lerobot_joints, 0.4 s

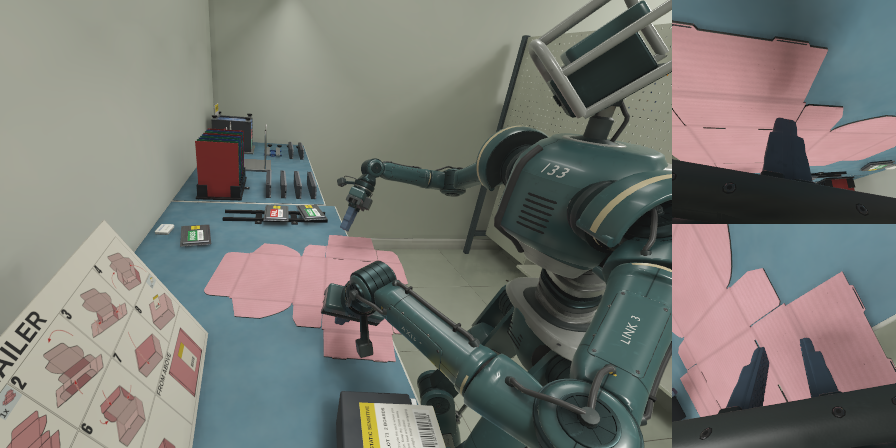R joints 5 61 -3 104 82 -73 33, 449 -362 71, 34 41 -84, -26 -82 -51, 33. L joints 54 43 -68 104 76 -58 139, 467 74 55, 17 -56 -81, 98 1 19, 0. Torso joints 441. Base. Camera 520 659 532, -4 -91 -41, -100 0 9
{"right_j1.pos": 5.2, "right_j2.pos": 61.4, "right_j3.pos": -3.1, "right_j4.pos": 103.7, "right_j5.pos": 82.2, "right_j6.pos": -72.8, "right_j7.pos": 33.2, "right_grip.pos": 30, "left_j1.pos": 53.7, "left_j2.pos": 43.2, "left_j3.pos": -67.7, "left_j4.pos": 104.3, "left_j5.pos": 76.5, "left_j6.pos": -58.3, "left_j7.pos": 139.5, "left_grip.pos": 0, "t1.pos": 440.7, "forward.pos": 0.0, "left.pos": 0.0, "turn_left.pos": 0.0}

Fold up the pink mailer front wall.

{"right_j1.pos": -25.6, "right_j2.pos": 47.8, "right_j3.pos": 30.2, "right_j4.pos": 116.0, "right_j5.pos": 92.3, "right_j6.pos": -72.1, "right_j7.pos": 25.7, "right_grip.pos": 40, "left_j1.pos": 48.9, "left_j2.pos": 50.0, "left_j3.pos": -66.8, "left_j4.pos": 114.8, "left_j5.pos": 78.6, "left_j6.pos": -55.8, "left_j7.pos": 142.6, "left_grip.pos": 0, "t1.pos": 441.1, "forward.pos": 0.2, "left.pos": 0.0, "turn_left.pos": 0.0}
